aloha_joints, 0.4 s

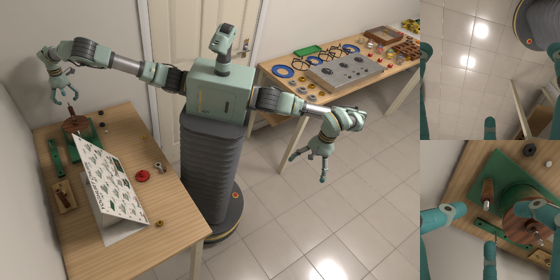R joints 139 51 95 73 23 73 1, 114 -768 213, 0 0 -100, 67 75 0, 64, tips 0 -40 142, 35 20 142, -35 20 142. L joints 134 97 -102 133 -138 156 -115, 241 441 286, 1 0 -100, 0 -100 0, 142, tips 0 82 147, 71 -41 147, -71 -41 147. Torso joints 429. Base. Camera 994 133 1113, -67 -11 -73, -23 97 7
[2.337, 1.686, -1.772, 2.322, -2.401, 2.726, -2.015, 1.00, 0.000, 0.082, 0.147, 0.071, -0.041, 0.147, -0.071, -0.041, 0.147, 2.421, 0.885, 1.652, 1.266, 0.406, 1.283, 0.021, 0.45, 0.000, -0.040, 0.142, 0.035, 0.020, 0.142, -0.035, 0.020, 0.142, 0.429, 0.000, 0.000, 0.000]

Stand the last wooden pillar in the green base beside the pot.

[2.336, 1.685, -1.773, 2.319, -2.401, 2.725, -2.016, 1.00, 0.000, 0.082, 0.147, 0.071, -0.041, 0.147, -0.071, -0.041, 0.147, 2.368, 0.696, 1.733, 1.373, 0.398, 1.306, 0.024, 0.45, 0.000, -0.040, 0.142, 0.035, 0.020, 0.141, -0.035, 0.020, 0.141, 0.429, 0.000, 0.000, 0.000]
